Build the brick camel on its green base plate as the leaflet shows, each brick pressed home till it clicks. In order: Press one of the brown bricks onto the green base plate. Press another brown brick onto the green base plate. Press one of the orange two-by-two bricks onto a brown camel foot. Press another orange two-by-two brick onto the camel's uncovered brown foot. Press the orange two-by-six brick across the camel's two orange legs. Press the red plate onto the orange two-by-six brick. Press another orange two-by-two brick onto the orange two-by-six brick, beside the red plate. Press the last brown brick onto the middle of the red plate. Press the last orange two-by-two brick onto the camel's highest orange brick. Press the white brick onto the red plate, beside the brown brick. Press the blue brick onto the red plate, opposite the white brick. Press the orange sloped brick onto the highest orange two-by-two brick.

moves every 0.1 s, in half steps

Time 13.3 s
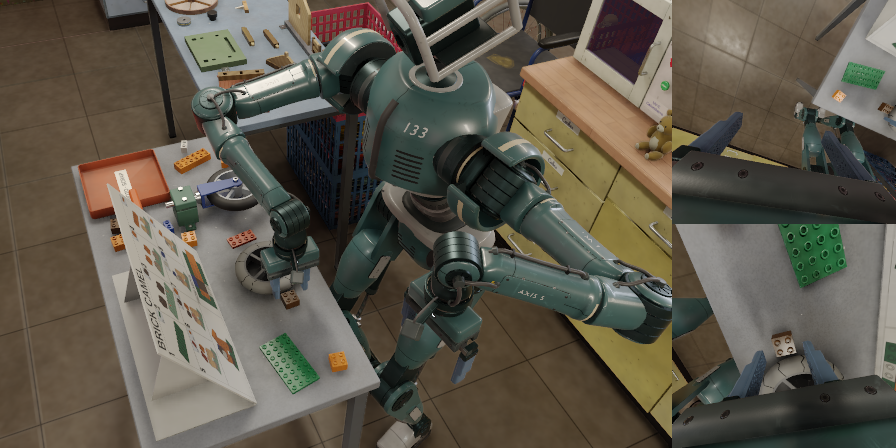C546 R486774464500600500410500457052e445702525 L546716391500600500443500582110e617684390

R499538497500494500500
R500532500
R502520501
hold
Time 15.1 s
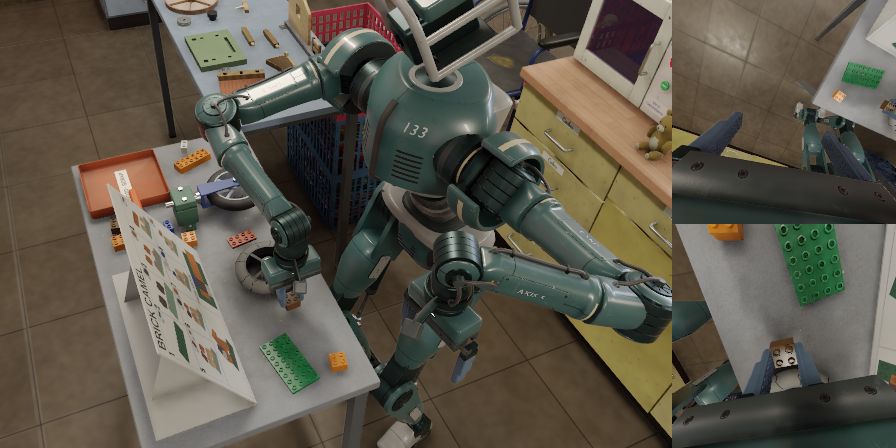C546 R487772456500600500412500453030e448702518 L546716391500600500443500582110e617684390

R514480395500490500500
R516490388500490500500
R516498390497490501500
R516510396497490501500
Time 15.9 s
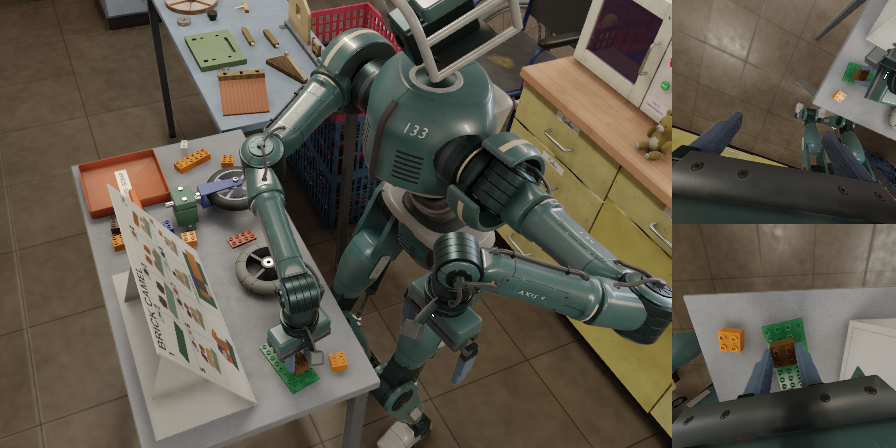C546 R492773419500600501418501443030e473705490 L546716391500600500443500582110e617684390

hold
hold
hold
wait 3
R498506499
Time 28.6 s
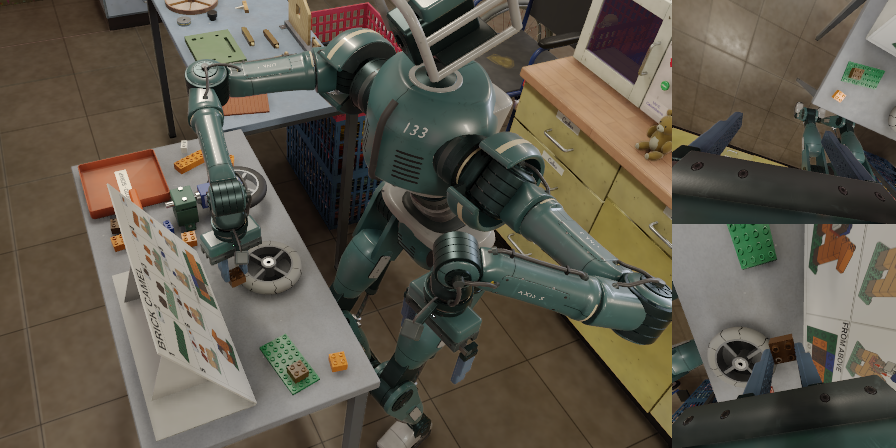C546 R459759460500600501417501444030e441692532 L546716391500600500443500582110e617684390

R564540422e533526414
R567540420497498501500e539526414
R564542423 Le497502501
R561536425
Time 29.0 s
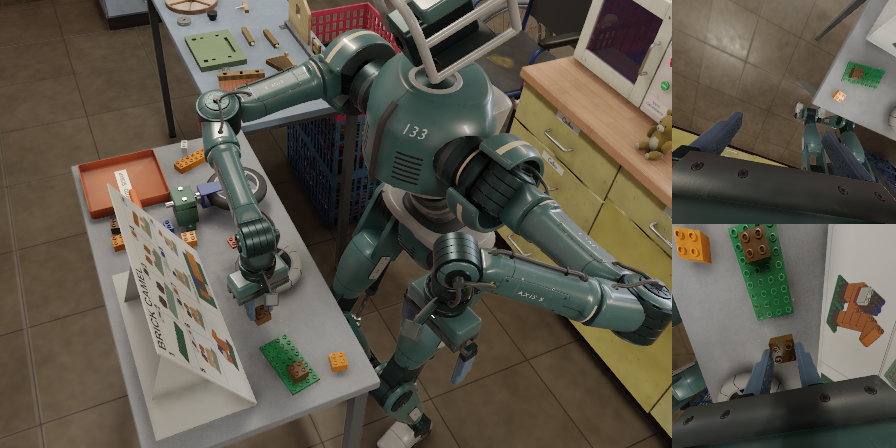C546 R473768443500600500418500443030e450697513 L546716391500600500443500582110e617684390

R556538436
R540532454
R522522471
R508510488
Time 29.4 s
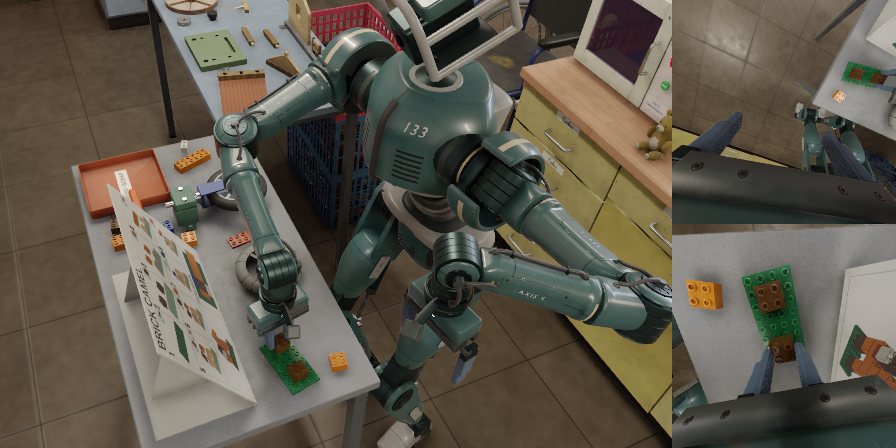C546 R482774433500600500418500443030e459702502 L546716391500600500443500582110e617683390

R503504499
hold
R500500500
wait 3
R500502500
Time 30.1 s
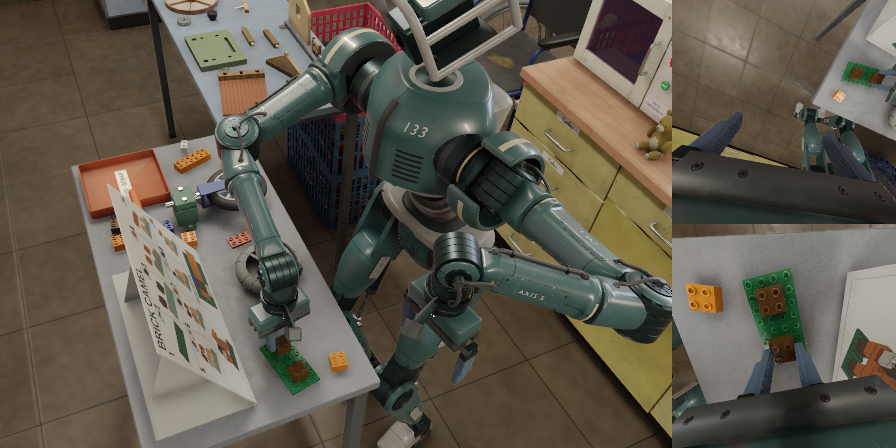C546 R482775432500600500418500443030e459702502 L546716391500600500443500582110e617683390

hold
R500504500501502498500
R498506499
R500508500500500500500
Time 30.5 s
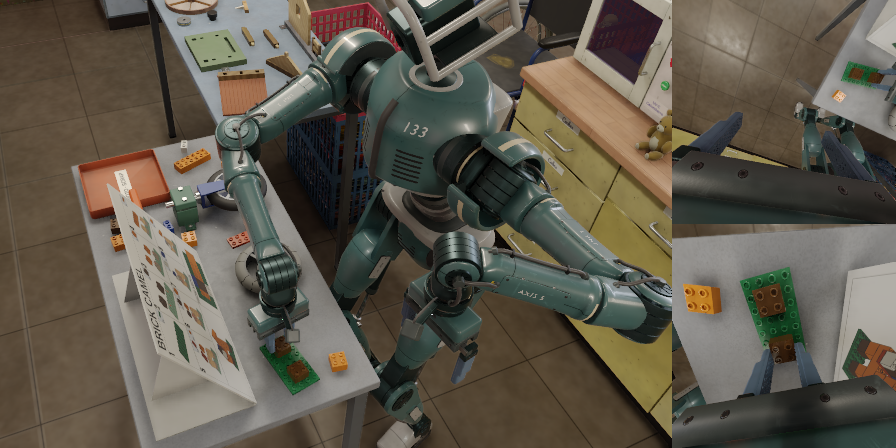C546 R482776432500600500417500444030e459703502 L546716391500600500443500582110e617683390

R500508500
R500510500
R500514500
R499522502503500499500
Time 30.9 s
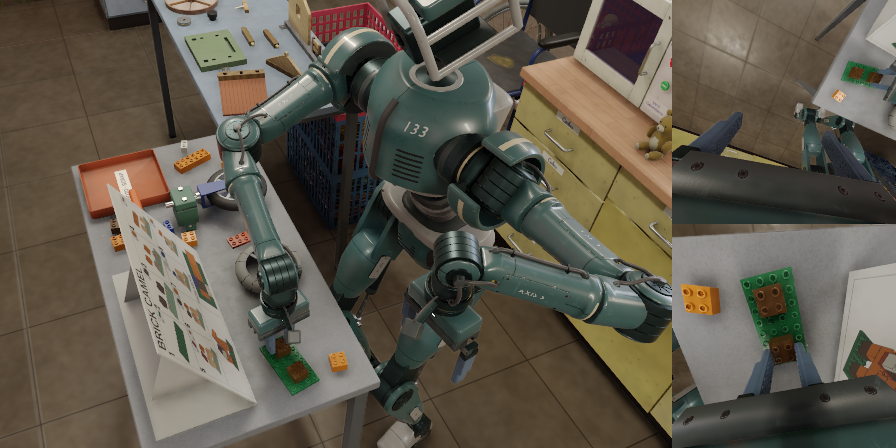C546 R482777432500600500417500444030e460703501 L546716391500600500443500582110e617683390

R499528502504500499500
R499526504
R499524504
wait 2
R499512502
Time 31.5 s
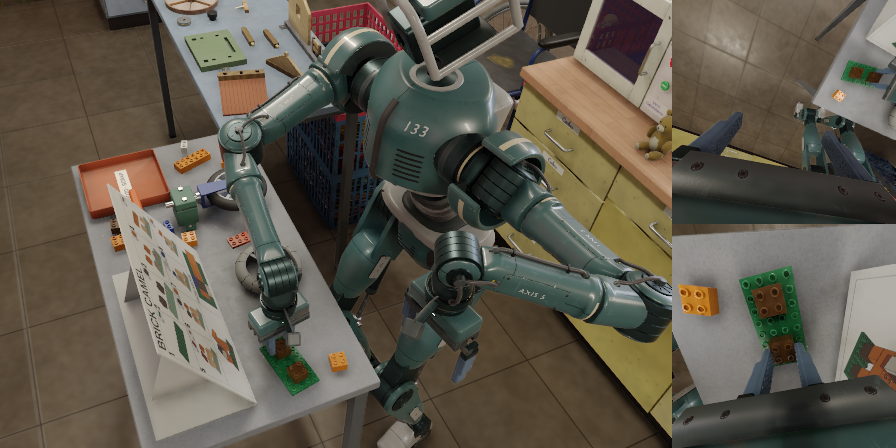C546 R482777432500600501417501444030e460704501 L546716391500600500443500582110e617683390

R500504500500500500513
R500502500
hold
hold
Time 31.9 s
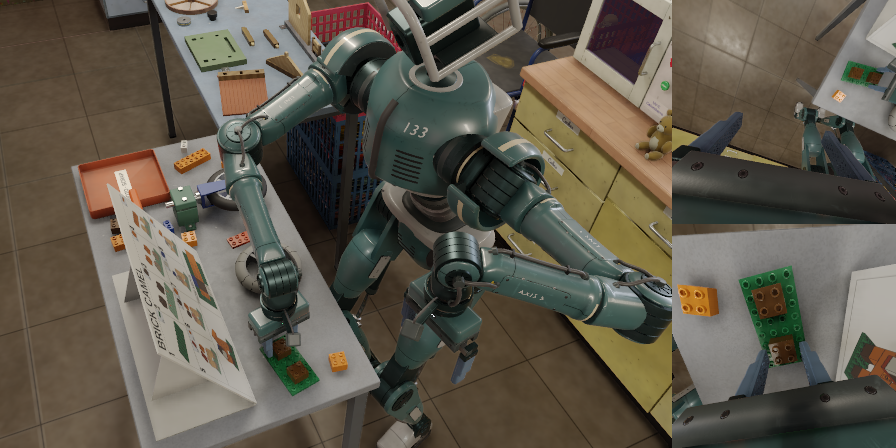C546 R482777432500600501417500444043e460704501 L546716391500600500443500582110e617683390

R500498500
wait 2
R500482500
R505464497499502502500
R525456493499510502500
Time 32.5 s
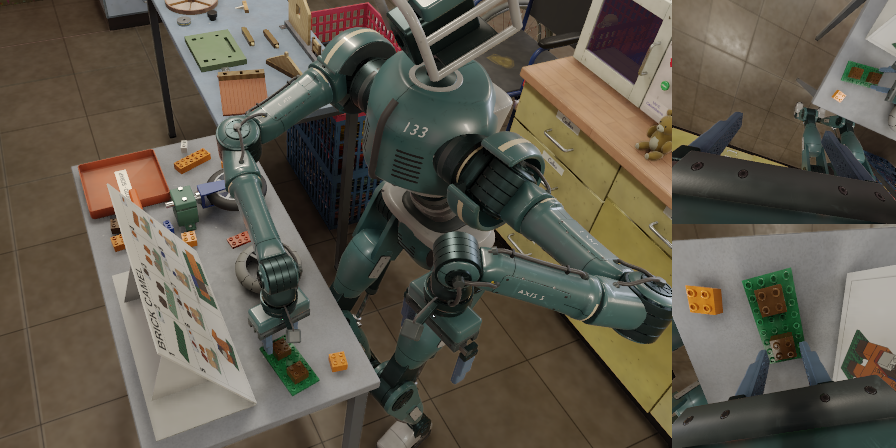C546 R482774432500600501417500444043e460701501 L546716391500600500443500582110e617683390

R552460487500518500503
R579472481500528500500
R599486477498536499507
R602502475498536499500
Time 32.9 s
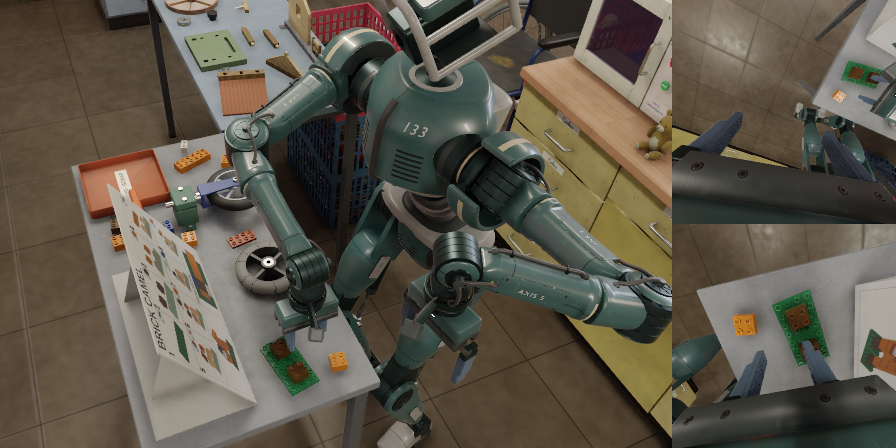C546 R498768428499600500408500461052e466699494 L546716391500600500443500582110e617683390

R591514478501534498500
R564522484501524498500
R534522492500512500500
R514514496
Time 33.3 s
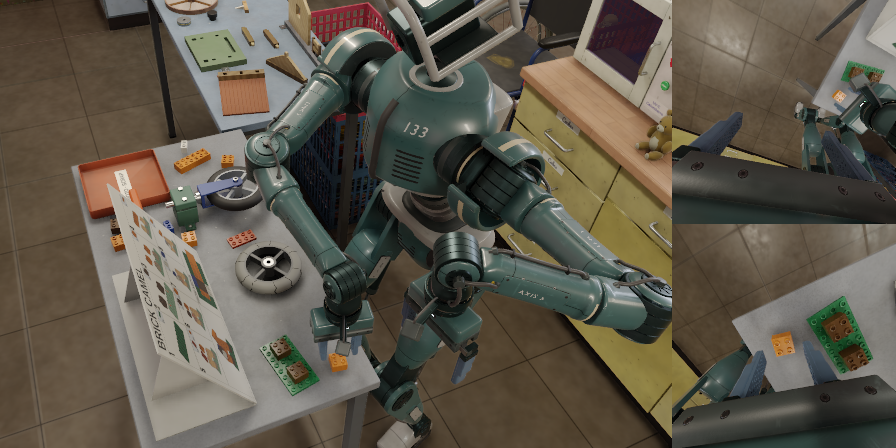C546 R511771424500600500403500478052e475702488 L546716391500600500443500582110e617683390

hold
R500502500498500499500
hold
hold
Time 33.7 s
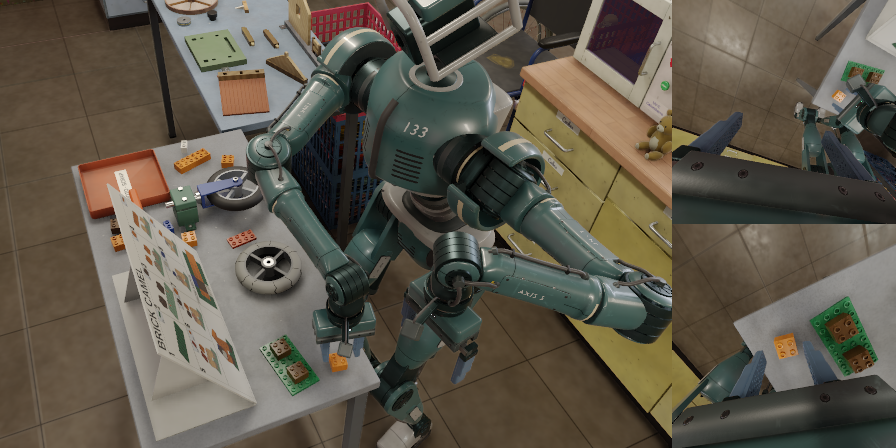C546 R512772424500600500402500479052e475702488 L546716391500600500443500582110e617683390

hold
R497508503500496500500
R494516506500494500500
R496526507
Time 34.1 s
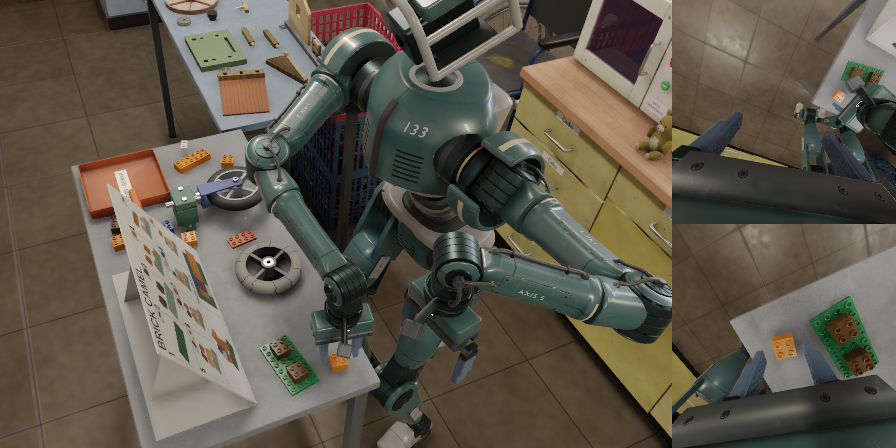C546 R512774425500600500403500476052e475703488 L546716391500600500443500582110e617683390

R499532504500498500500
R500530500
R501520498
R500510500
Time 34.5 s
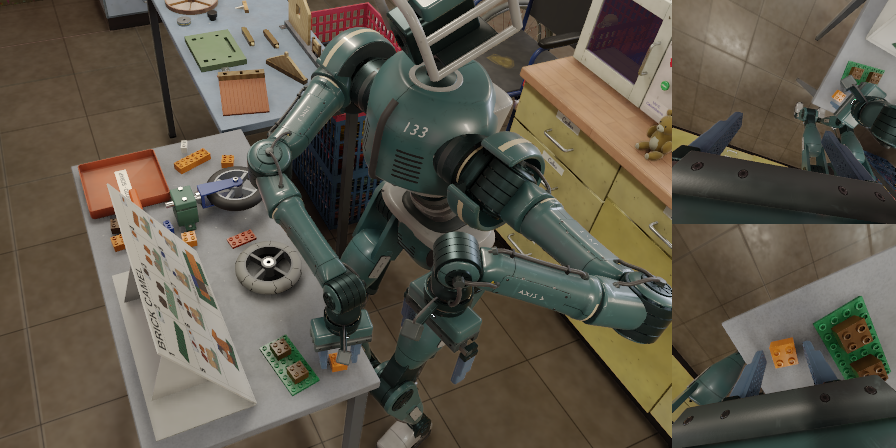C546 R512780425500600500403500475052e476706489 L546716391500600500443500582110e617683390

hold
hold
R500500500500500500468
hold
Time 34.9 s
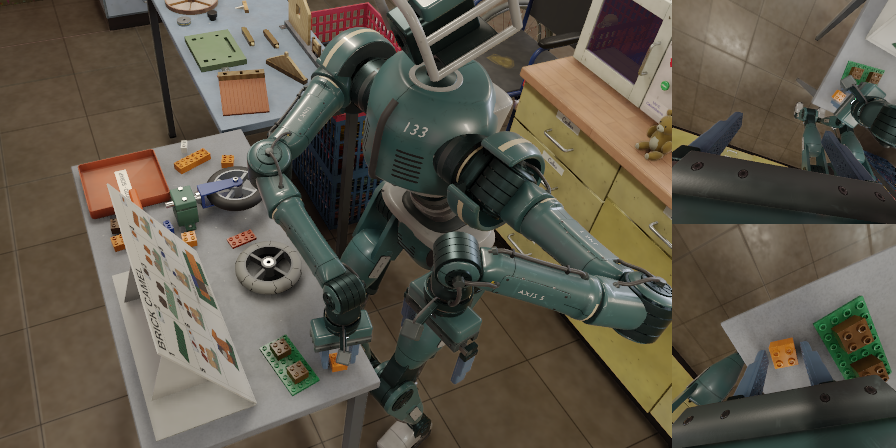C546 R512780425500600500403500475041e476706489 L546716391500600500443500582110e617683390

hold
hold
hold
hold
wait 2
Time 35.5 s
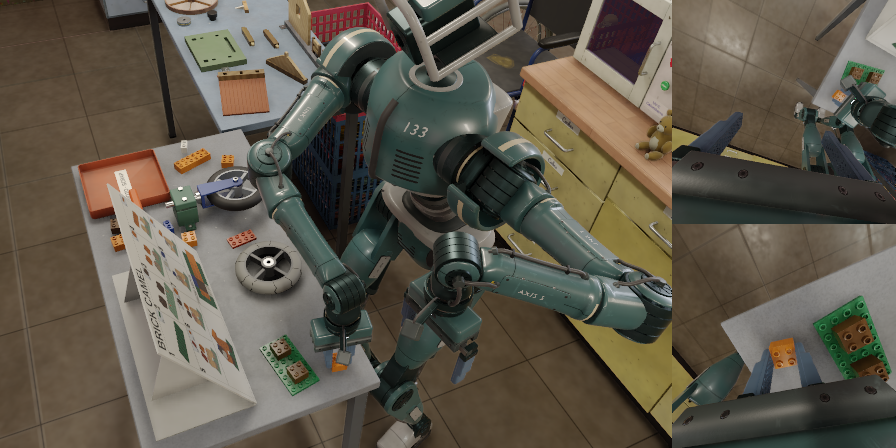C546 R512780425500600500403500475030e476706489 L546716391500600500443500582110e617683390

R498486499500502500500
R496472499500506500500
R485460493500524500500
R476456490503544499500
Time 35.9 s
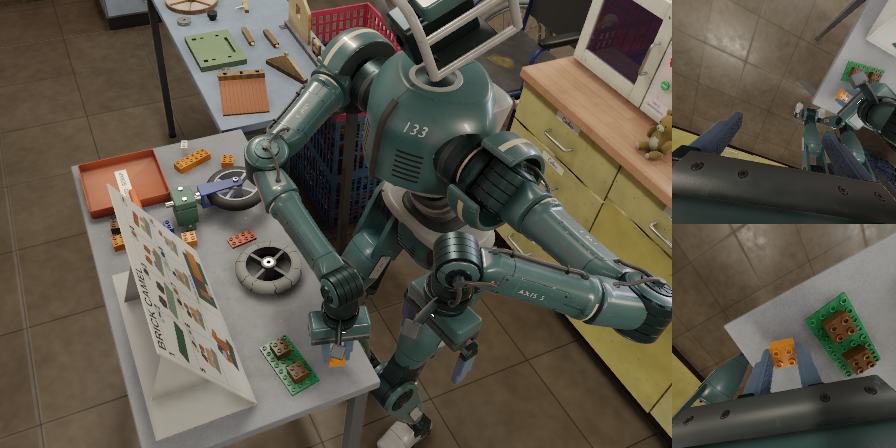C546 R509774424500600500401500487030e474704489 L546716391500600500443500582110e617683390

R466462487503560499500
R463474484500566500500
R459482483499570502500
R460488486500568500500
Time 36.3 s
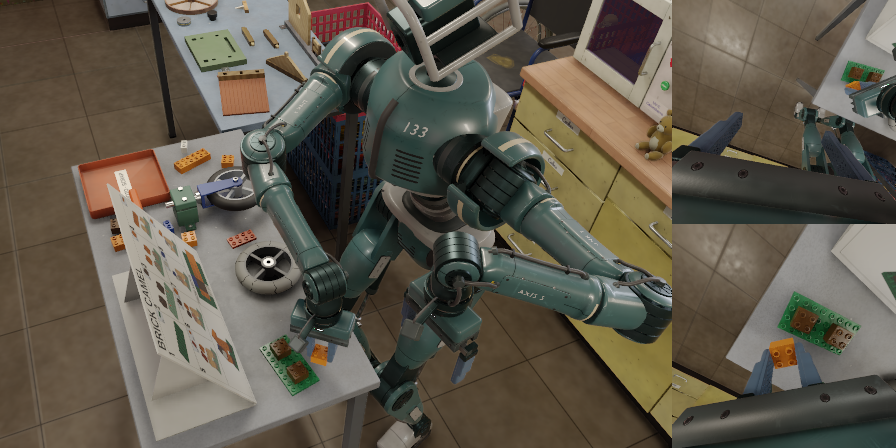C546 R502768421500600500407500536030e473701489 L546716391500600500443500582110e617683390

R460494486500568500500
R460498486500568500500
R467502485500562500500
R472508489500552500500
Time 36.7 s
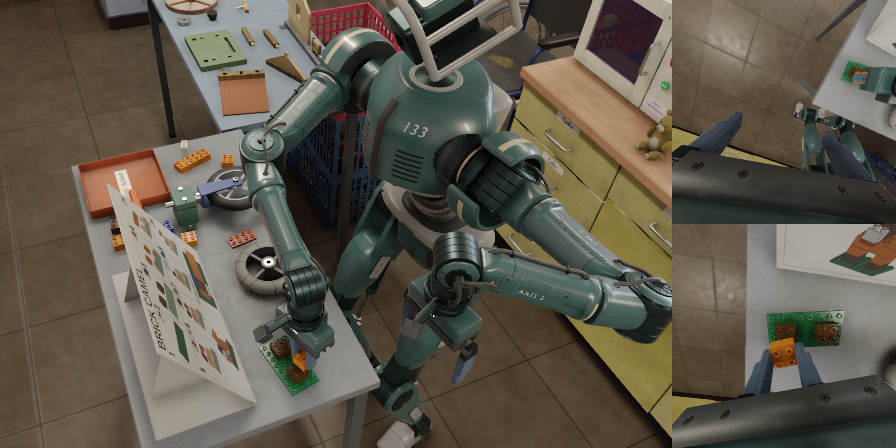C546 R494768419500600500430500571030e472701490 L546716391500600500443500582110e617683390

R482516492499536502500
R489520496499520502500
hold
R498504499
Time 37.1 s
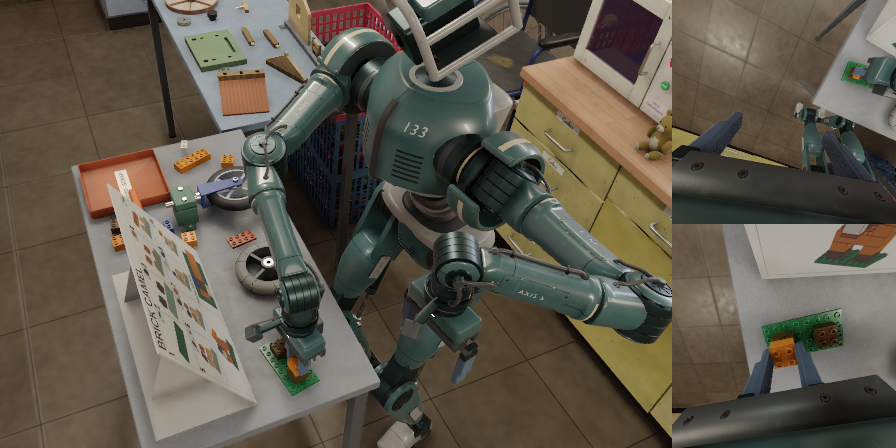C546 R492771418500600500444500583030e473703489 L546716391500600500443500582110e617683390

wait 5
R500502500
R500504500
R499506502
R499506502
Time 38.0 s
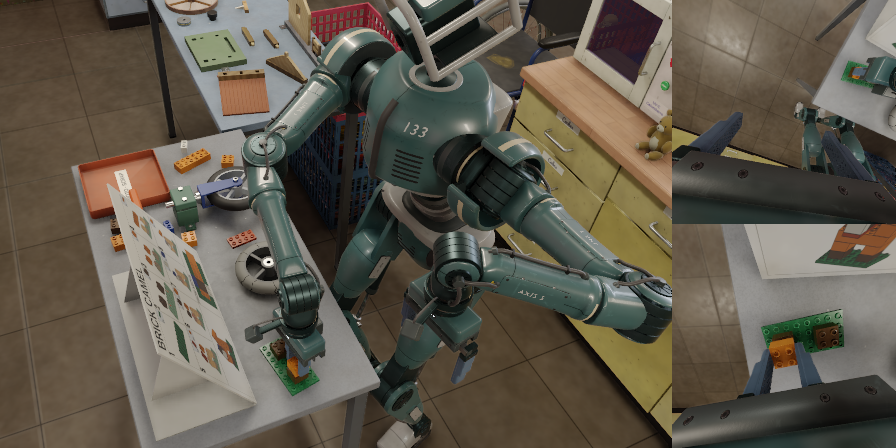C546 R492771418500600500443500582030e473703489 L546716391500600500443500582110e617683390

R498508499
R500508500
R500510500
R500514500
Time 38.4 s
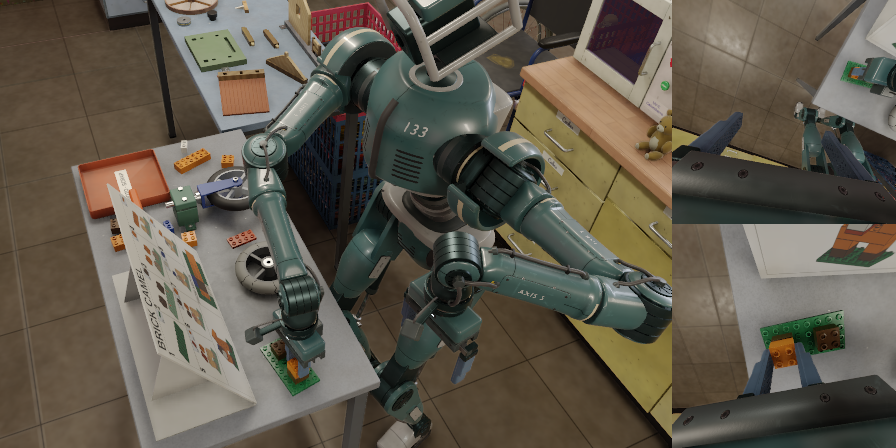C546 R492773418500600500443500582030e473704489 L546716391500600500443500582110e617683390

R499522502503500499500
R499528502504500499500
R499524504
R499524504
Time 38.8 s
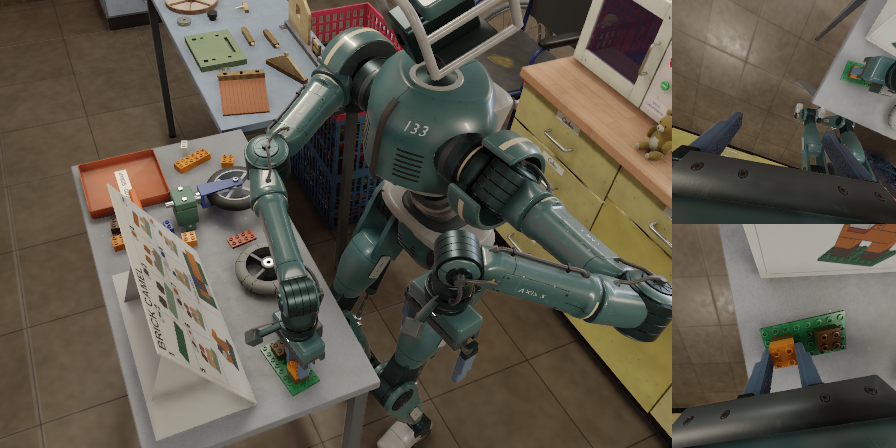C546 R492773418500600500443500582030e474704489 L546716391500600500443500582110e617683390

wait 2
R499514502
R500504500500500500513
R500502500
R500500500
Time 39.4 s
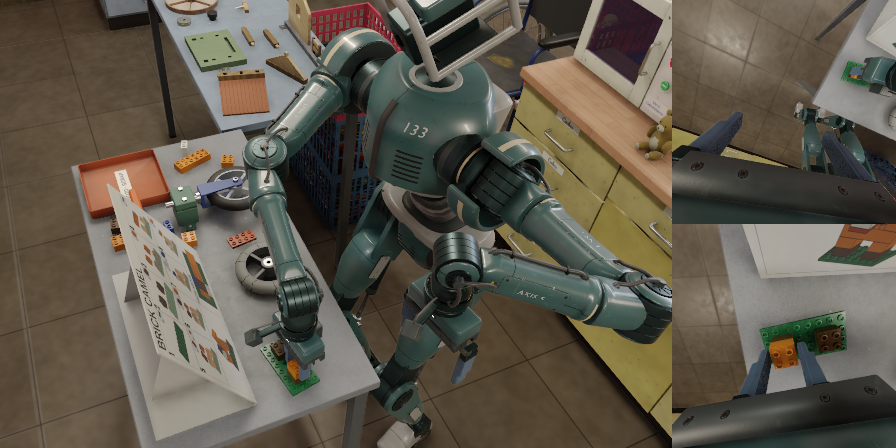C546 R491774417500600500443500582042e474704489 L546716391500600500443500582110e617683390

hold
hold
hold
R497482501
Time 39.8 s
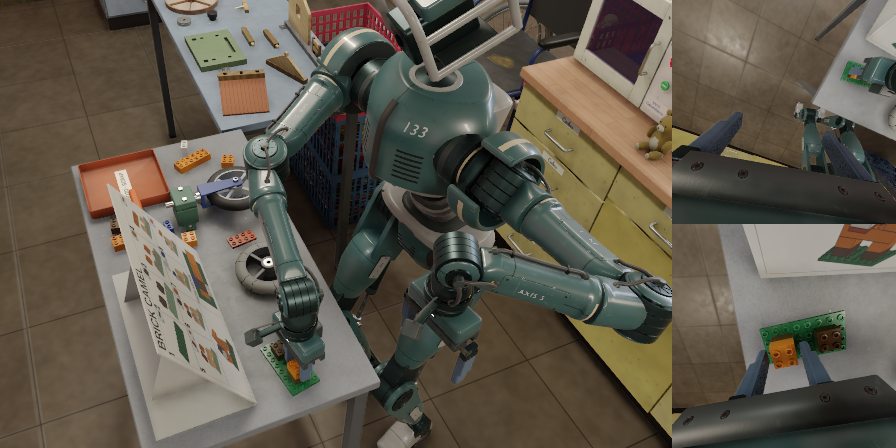C546 R492774418500600500443500582043e474704489 L546716391500600500443500582110e617683390

R492462506
R478440516
R464424529501500498500
R450414539
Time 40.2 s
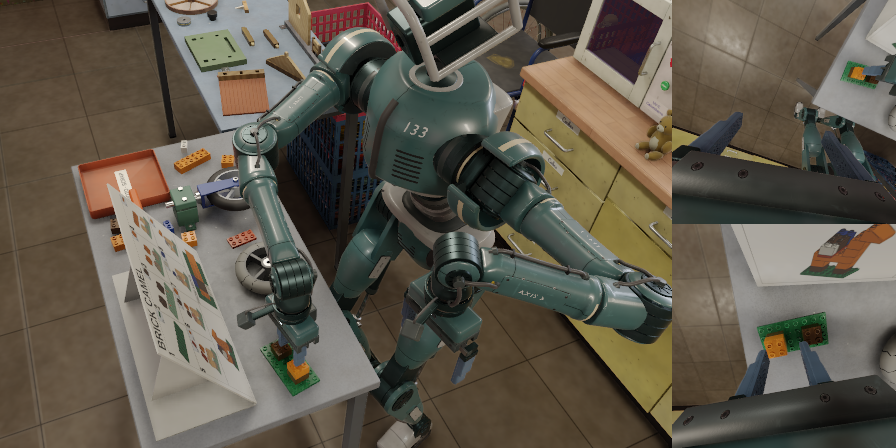C546 R487762421500600500443500582043e467698493 L546716391500600500443500582110e617683390

R446412544
R444414545503498499500
R443416547503498499503
R442418551
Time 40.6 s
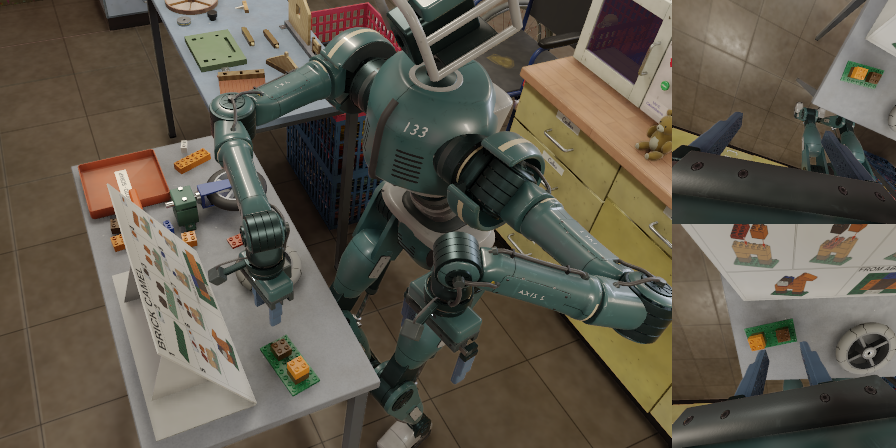C546 R476743431501600501443500582046e456688503 L546716391500600500443500582110e617683390

R443420554
R442422559503500499500
R442428564
R441434568503500499500
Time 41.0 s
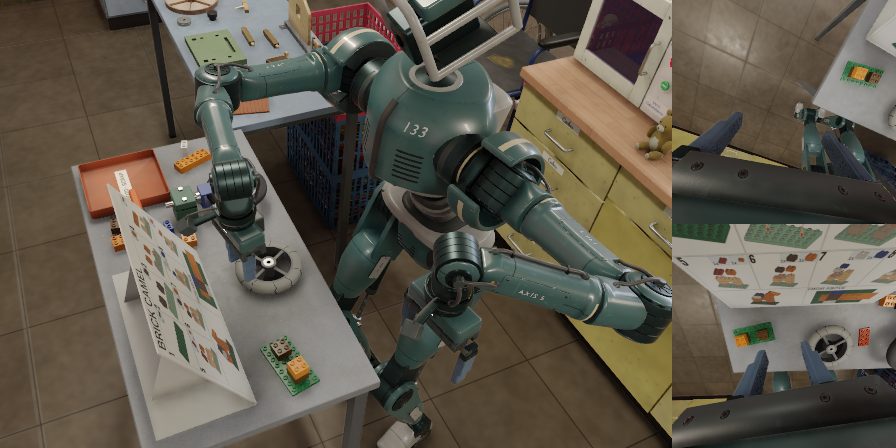C546 R464726443502600501443500582046e448680516 L546716391500600500443500582110e617683390

R441440574503500499500
R441452580503502499500
R440462586
R438472592503504499500e480486592
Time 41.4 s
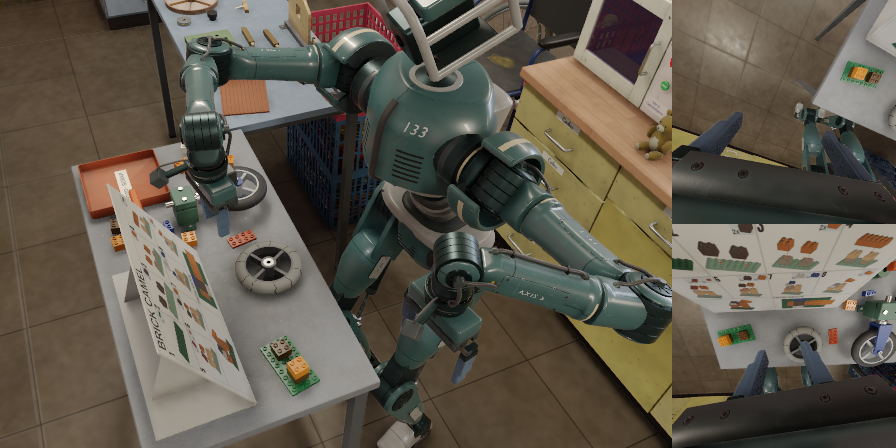C546 R451715460503600502443500582046e442675533 L546716391500600500443500582110e617683390

R438480592501506498500e486482592
R434490590501510498500e490490591
R430498585503512499500
R424506581502514501500
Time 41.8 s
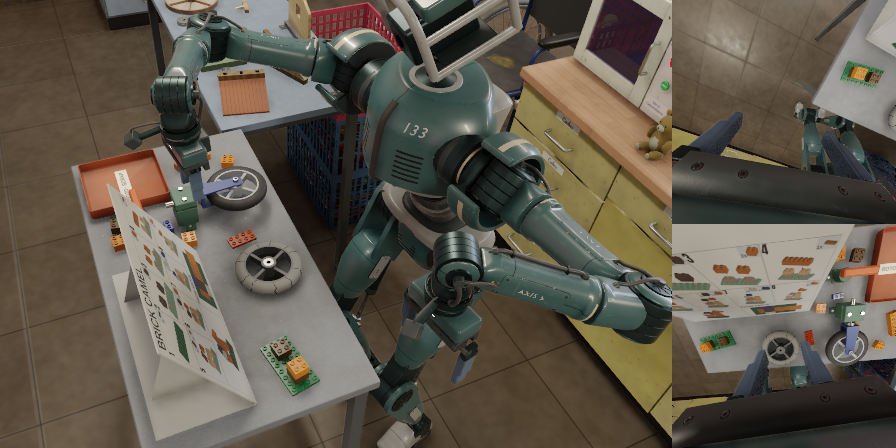C546 R439713477504600502448501585046e440674552 L546716391500600500443500582110e617684390

R417512577502516501500
R415522570502518501500
R411530564500518500500
R412542554500516500500
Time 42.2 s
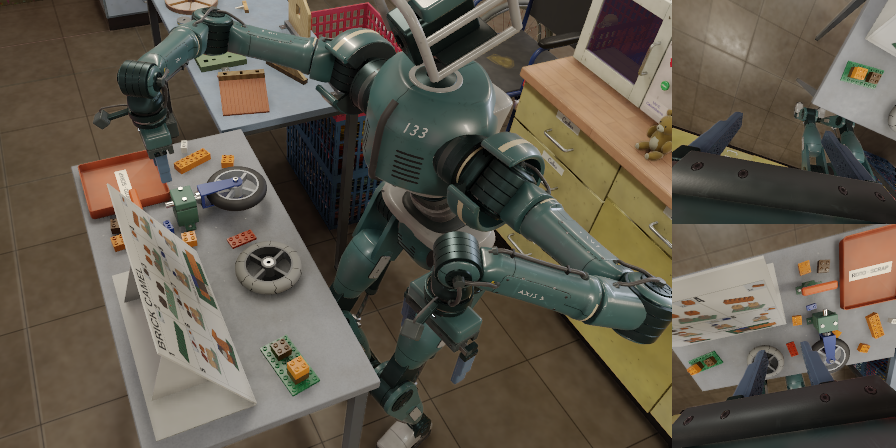C546 R419717495505600502460500592046e440677564 L546716391500600500443500582110e617684390

R415552545502512501500
R420568534501508503500
R426580523
R433588513500498500500
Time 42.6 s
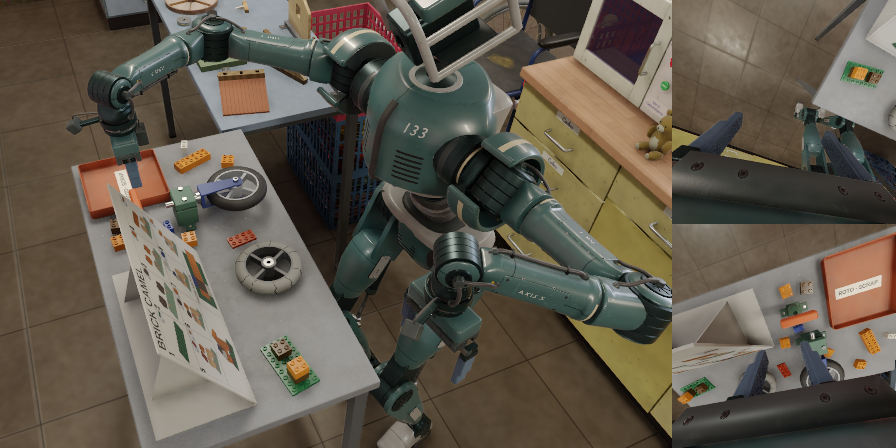C546 R402731503504600502466500594046e440683565 L546716391500600500443500582110e617684390

R440594504500494500500
R449600497500490500500
R454604494500488500500
R461600490500488500500
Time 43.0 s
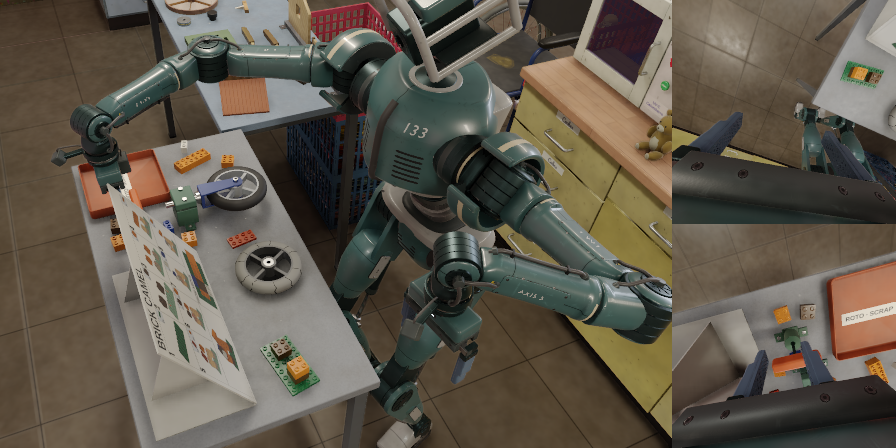C546 R390751503505600502460500592046e439692557 L546716391500600500443500582110e617684390

R468590488499488502500
R480568490499490502500
R490542493500494500500
R495520496
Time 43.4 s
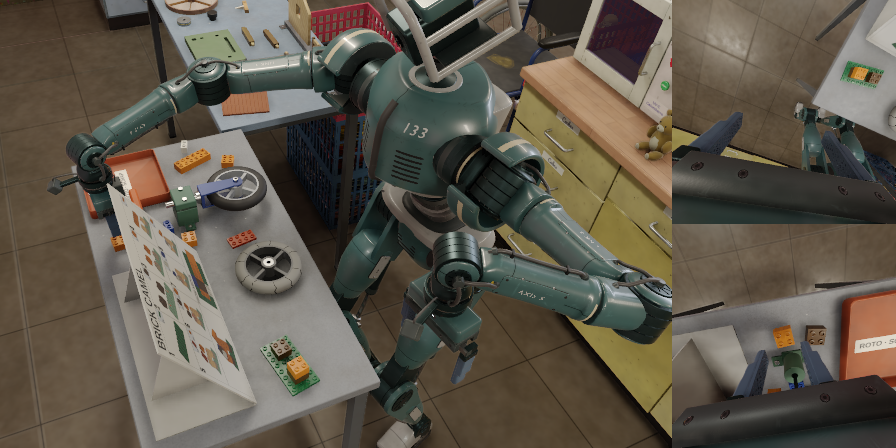C546 R385766502505600503454500589046e439699548 L546716391500600500443500582110e617684390

R499508497
hold
hold
hold
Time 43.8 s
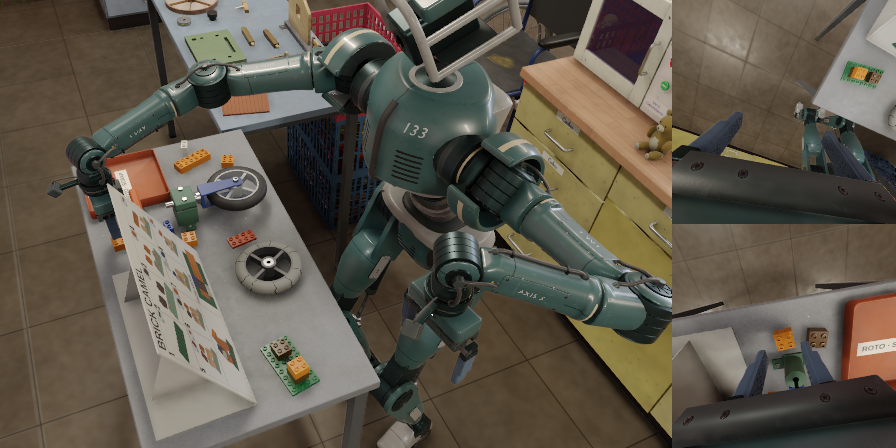C546 R385767501505600503454500589046e439700547 L546716391500600500443500582110e617684390

R502514501503498497500
R505530504504494493503
R505546504504496493500
R501548503501498496500
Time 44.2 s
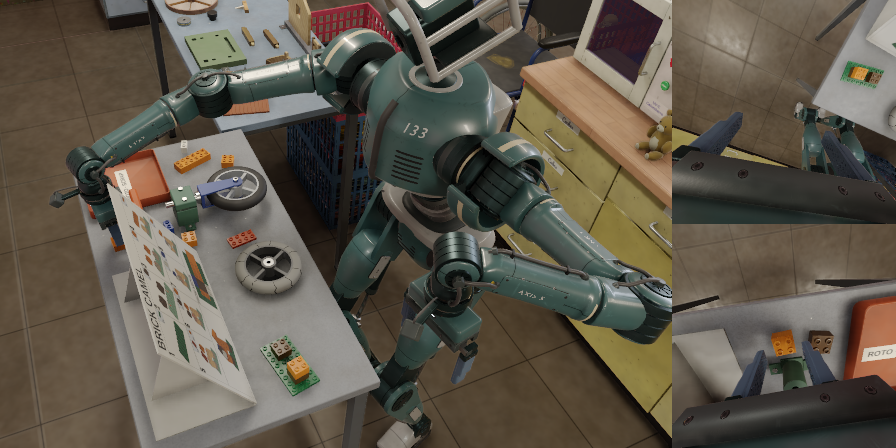C546 R386774502509599505452500588049e440703543 L546716391500600500443500582110e617684390

R500544500
R500534500
R501518498
hold
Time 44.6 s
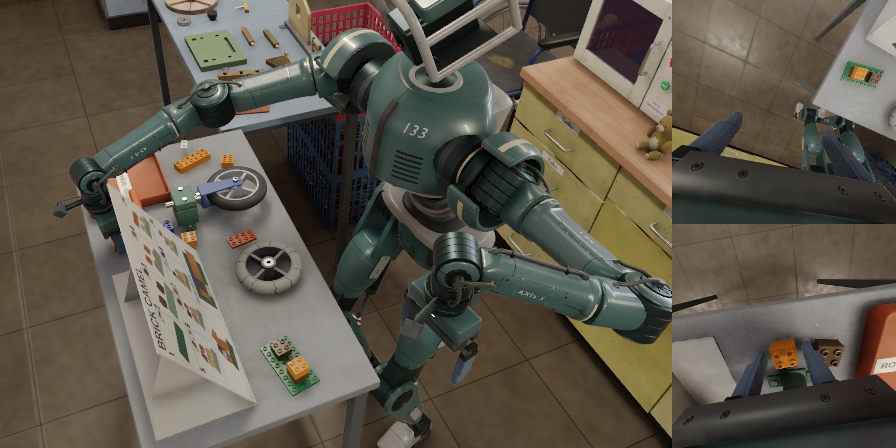C546 R386780502509599505452500587049e442707539 L546716391500600500443500582110e617684390

hold
R499500502500500500471
hold
hold
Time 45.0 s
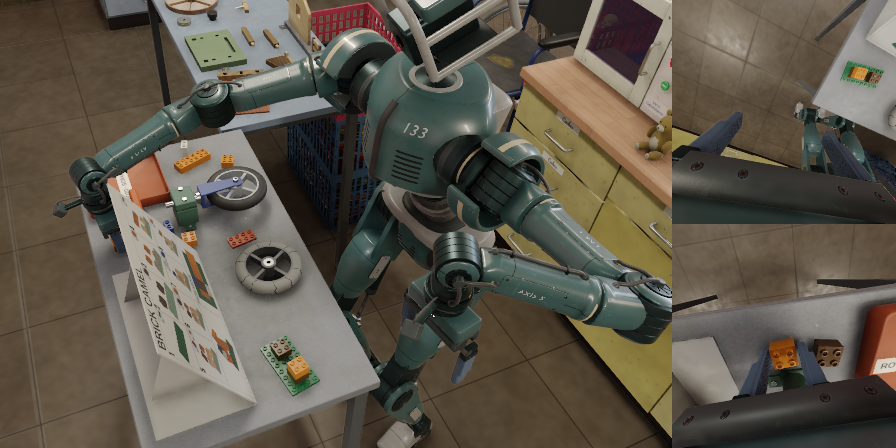C546 R386780502509599505451500587033e442707539 L546716391500600500443500582110e617684390

hold
hold
hold
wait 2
R500484500
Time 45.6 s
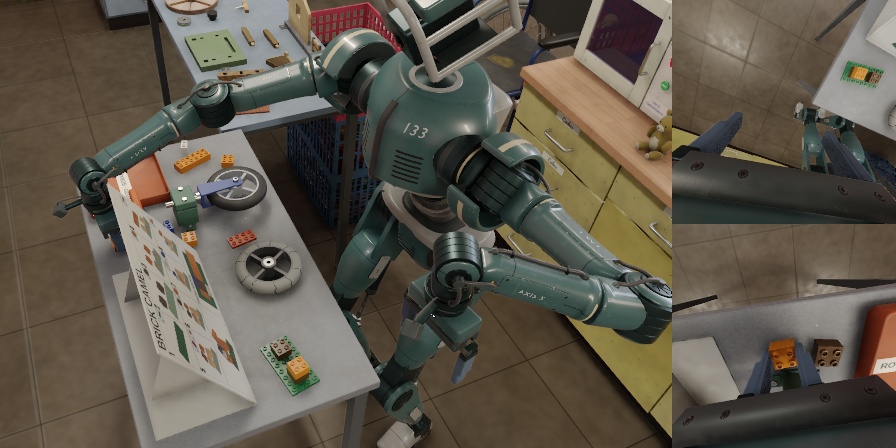C546 R386780502509599505452500587030e442707539 L546716391500600500443500582110e617684390

R498462499500502500500
R494432500500506500500
R492410500500510500500
R491396501500510500500
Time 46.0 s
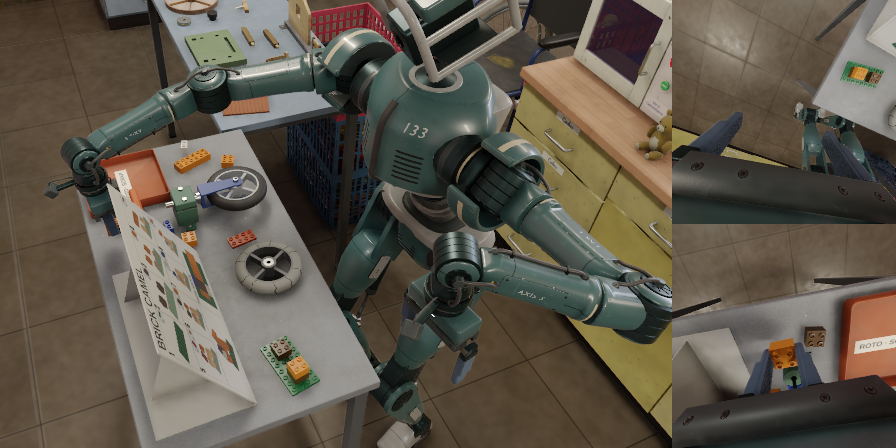C546 R384764502509599504456500590030e440700543 L546716391500600500443500582110e617684390

R494392498500508500500
R503390497500506500500
R518392495
R536400492501496498500
